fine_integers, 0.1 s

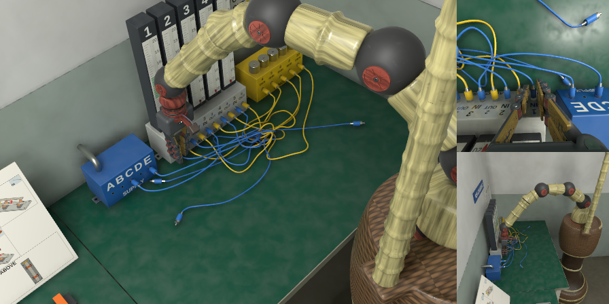R 644 414 57, 6 3 -100, -39 92 0, 18. Base. Camera -396 584 1186, 64 -20 -74, -36 -93 -6
64438,41432,5716,-6084,30161,244,1831,0,0,0

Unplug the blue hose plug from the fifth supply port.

64445,41513,6765,-6084,30167,240,1831,1,8,2
